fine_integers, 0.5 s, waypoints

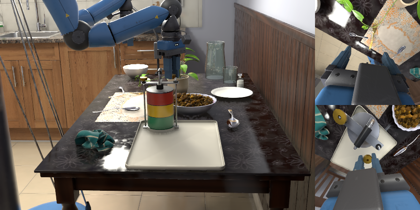R 517 -269 222, 0 0 -100, 91 42 0, 26. L 515 343 261, 0 0 -100, 0 -100 0, 94. Base. Camera 45 -1526 525, 30 91 -29, 95 -32 -3
51660,-26879,22217,16936,26426,-11,2590,51497,34327,26073,-31413,-1,8,9400,0,0,0

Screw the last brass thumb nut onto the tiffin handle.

52993,-23037,22659,6388,30739,-61,31,51498,34326,26071,-31416,0,3,9400,12,3,-1
